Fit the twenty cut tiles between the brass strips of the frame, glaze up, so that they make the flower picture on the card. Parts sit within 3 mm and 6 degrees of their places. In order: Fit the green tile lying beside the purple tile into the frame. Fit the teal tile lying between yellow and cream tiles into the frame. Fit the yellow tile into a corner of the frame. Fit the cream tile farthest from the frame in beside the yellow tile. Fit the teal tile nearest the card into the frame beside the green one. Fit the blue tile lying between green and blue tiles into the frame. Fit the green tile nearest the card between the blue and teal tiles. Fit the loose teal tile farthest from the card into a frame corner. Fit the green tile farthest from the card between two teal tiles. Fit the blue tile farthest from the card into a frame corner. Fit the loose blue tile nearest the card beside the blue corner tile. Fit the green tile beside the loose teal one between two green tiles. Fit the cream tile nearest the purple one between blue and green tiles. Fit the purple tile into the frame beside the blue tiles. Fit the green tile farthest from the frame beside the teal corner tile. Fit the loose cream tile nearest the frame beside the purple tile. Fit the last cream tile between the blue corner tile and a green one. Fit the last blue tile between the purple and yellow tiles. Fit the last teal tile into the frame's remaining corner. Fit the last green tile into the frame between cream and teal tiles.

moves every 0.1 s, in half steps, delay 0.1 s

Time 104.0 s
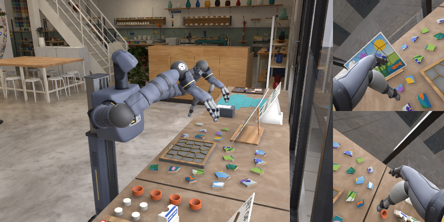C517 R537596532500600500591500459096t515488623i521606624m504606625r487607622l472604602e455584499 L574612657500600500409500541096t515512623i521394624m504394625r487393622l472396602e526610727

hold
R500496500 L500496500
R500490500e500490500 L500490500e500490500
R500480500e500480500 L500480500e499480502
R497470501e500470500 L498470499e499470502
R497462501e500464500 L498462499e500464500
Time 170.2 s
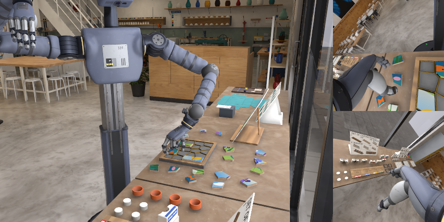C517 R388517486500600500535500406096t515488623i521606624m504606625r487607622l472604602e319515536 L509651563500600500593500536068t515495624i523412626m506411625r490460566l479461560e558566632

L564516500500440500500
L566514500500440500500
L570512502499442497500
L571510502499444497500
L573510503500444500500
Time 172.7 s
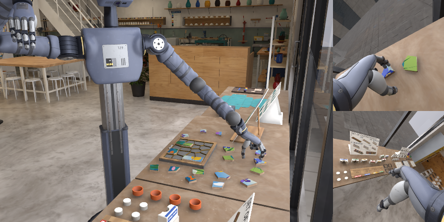C517 R388517486500600500535500406096t515488623i521606624m504606625r487607622l472604602e319515536 L609665572500600499400500502068t515495624i523411626m506411625r490460566l479461560e542587636

L546510502502460501500
L532506501500472500500
L520504499501482498500
L509502499
hold
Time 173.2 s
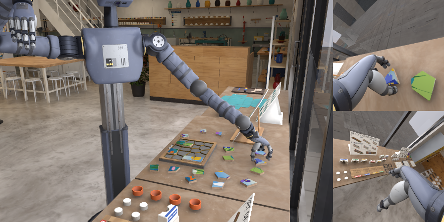C517 R388517486500600500535500406096t515488623i521606624m504606625r487607622l472604602e319515536 L617667573500600500402500479068t515495624i523411626m506411625r490460566l479461560e542587622

L500500500500500500500
hold
L498500499
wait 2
L498502512500502500500
L494506521
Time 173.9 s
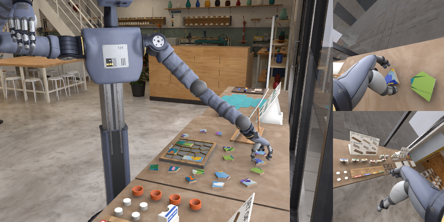C517 R388517486500600500535500406096t515488623i521606624m504606625r487607622l472604602e319515536 L617667573500600500402500479068t515495624i523411626m506411625r490460566l479461560e542587623

L496516518
L498524506
L498520499
L501512498
hold
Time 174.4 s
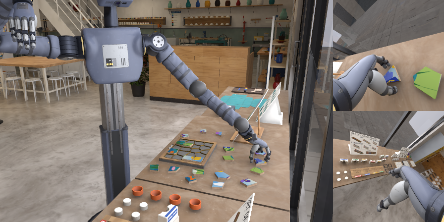C517 R388517486500600500535500406096t515488623i521606624m504606625r487607622l472604602e319515536 L616671576500600500402500480068t515495624i523411626m506411625r490460566l479461560e541588623

hold
hold
Lt500491500i500507500m500508500
Lt500487500i500511500m500512500
Lt500488500i500511500m500512500
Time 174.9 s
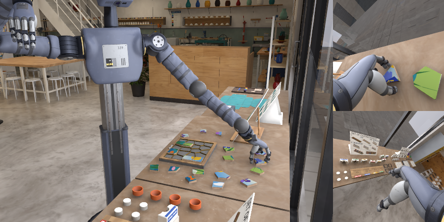C517 R388517486500600500535500406096t515488623i521606624m504606625r487607622l472604602e319515536 L617672576500600500402500480059t515490624i523416626m506416625r490460566l479461560e541588622

Lt500490500i500511500m500512500
Lt500499500i500502500m500501500
Lt501495499i500502499m500500499r500500497l500500498
hold
Lt501493499i500505499m500503499r500500497l501500497
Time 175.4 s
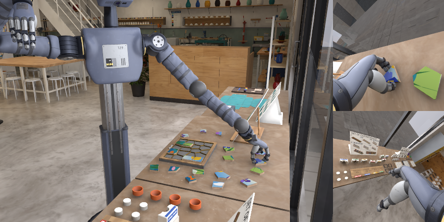C517 R388517486500600500535500406096t515488623i521606624m504606625r487607622l472604602e319515536 L617672576500600500402500480042t515481624i524423625m506425625r490460565l479461558e541588622

Lm500503500r500500497
L498500499r500500497l501499498
Li499506500r500500497l500500498
L497490501500502500500t500494500m500502500r500500497l500500498
L492470504r500499498l500500498
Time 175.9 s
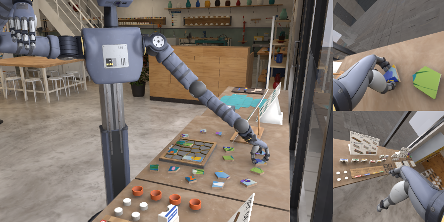C517 R388517486500600500535500406096t515488623i521606624m504606625r487607622l472604602e319515536 L616671576500600500402500480040t515481624i524424626m506427625r490460560l479461554e541588623

L474452508500504500500t501492499m500502500r500499498l500499498
L445442512500508500500
L419444518499512502500e501490603
L398452523499516502500t501493499r500499499l500499499e497484603
L385464525499518502500e491484595
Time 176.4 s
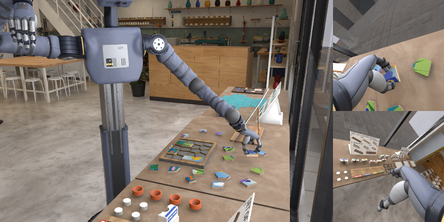C517 R388517486500600500535500406096t515488623i521606624m504606625r487607622l472604602e319515536 L600658579501600500401501489039t515480624i524424626m506427625r490459558l478459552e540586647

L378476526501518503500e485486584
L378484526502518501500e481488572
L376492526500518500500e476490561
L376500526499518502500e472494554
L375510527501518503500e469500546
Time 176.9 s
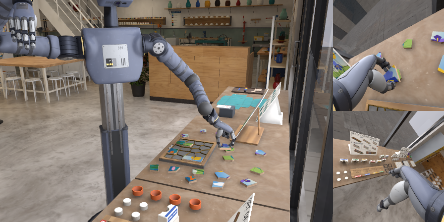C517 R388517486500600500535500406096t515488623i521606624m504606625r487607622l472604602e319515536 L570654585501600500400501504039t515480624i524424626m506427625r490458557l478459552e536584663

L378516526501520503500
L380520525500518500500
L387526523500516500500
L404528519499514502500e465512519
L429526515499512502500
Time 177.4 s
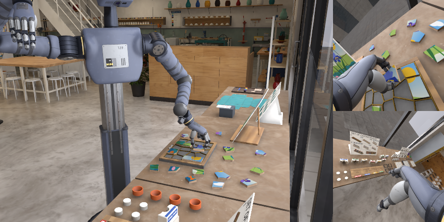C517 R388517486500600500535500406096t515488623i521606624m504606625r487607622l472604602e319515536 L536660592500600500402500522039t515480624i524424626m506427625r490458557l478459552e524587674

L456526510
L477520505500504500500
L491510501
hold
hold
